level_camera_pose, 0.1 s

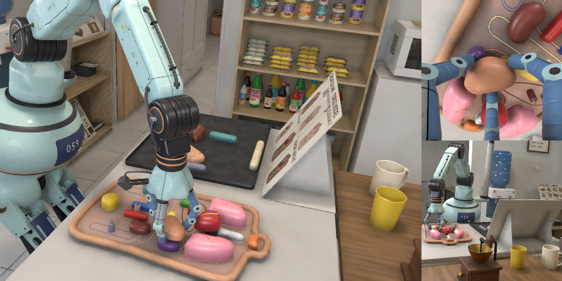R -46 535 687, 0 100 1, 25 -1 97, 51, tips 0 -33 146, 28 16 146, -30 18 147. Base. Camera 582, 4 43 90, 100 -8 0
R489634422500600501525499597051t500500500i500500500m500500500 B500500500

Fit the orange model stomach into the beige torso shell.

R489634422500600501525499597054t500499500i501501500m499500500
